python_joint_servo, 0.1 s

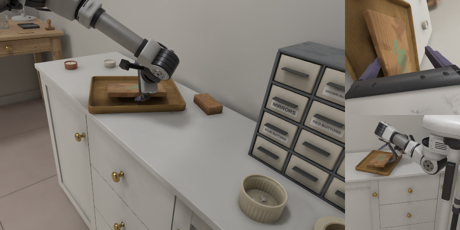R joints 10 104 119 96 121 97 -35, 732 -334 72, 75 35 -56, 57 10 82, 110. Torso joints 619. Camera -108 -373 427, 86 -10 -49, -6 -99 9
arm.servo_j([0.181, 1.809, 2.076, 1.670, 2.110, 1.700, -0.610])
arm.gripper.move(0.110)
torso.move(0.619)

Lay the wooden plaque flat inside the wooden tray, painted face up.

arm.servo_j([0.164, 1.807, 2.046, 1.675, 2.069, 1.685, -0.583])
